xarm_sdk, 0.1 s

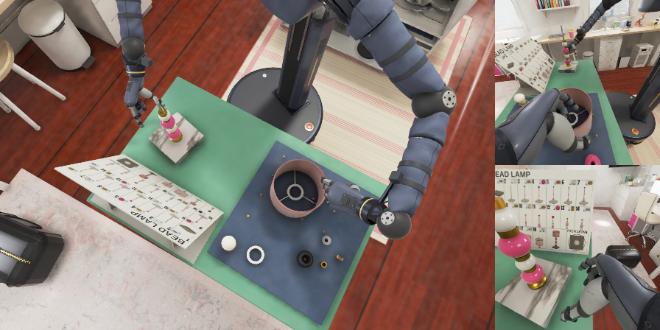R 571 -48 69, -13 56 -82, 97 23 0, 59, tips 15 -4 125, 15 97 125, 6 43 75, -10 41 66, -22 39 59. L 256 530 188, -38 -33 -86, -62 78 -2, 37, tips 15 -11 124, 15 -83 126, 6 -43 74, -10 -40 66, -22 -39 60. Base. Camera 602 554 1081, -18 -24 -95, -80 60 0
right.set_servo_cartesian([570.8, -48.4, 68.8, 179.9, -35.0, 103.5])
right.set_gripper_position(526)
right.move_thumb(15.0, -4.0, 124.8)
right.move_index(15.1, 97.4, 125.4)
right.move_middle(6.2, 43.4, 74.6)
right.move_ring(-9.8, 40.7, 66.2)
right.move_little(-21.6, 39.2, 59.2)
left.set_servo_cartesian([255.9, 530.1, 187.5, -178.5, -30.4, -142.1])
left.set_gripper_position(330)
left.move_thumb(15.2, -11.0, 124.4)
left.move_index(15.2, -83.0, 125.7)
left.move_middle(6.3, -43.5, 74.2)
left.move_ring(-10.1, -40.0, 65.8)
left.move_little(-21.7, -39.3, 60.1)
base.move(0.0, 0.0, 0.0)

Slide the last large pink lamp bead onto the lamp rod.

right.set_servo_cartesian([571.2, -48.6, 69.1, 179.9, -35.0, 103.5])
right.set_gripper_position(524)
right.move_thumb(14.9, -4.0, 124.8)
right.move_index(15.2, 96.9, 125.0)
right.move_middle(6.2, 43.4, 74.7)
right.move_ring(-9.8, 40.7, 66.4)
right.move_little(-21.4, 39.2, 59.2)
left.set_servo_cartesian([224.2, 566.5, 163.2, -179.9, -30.3, -151.8])
left.set_gripper_position(328)
left.move_thumb(14.4, -10.7, 124.4)
left.move_index(15.3, -83.0, 125.2)
left.move_middle(6.3, -43.5, 73.5)
left.move_ring(-10.1, -40.1, 65.6)
left.move_little(-21.5, -39.4, 60.1)
base.move(0.0, 0.1, 0.0)
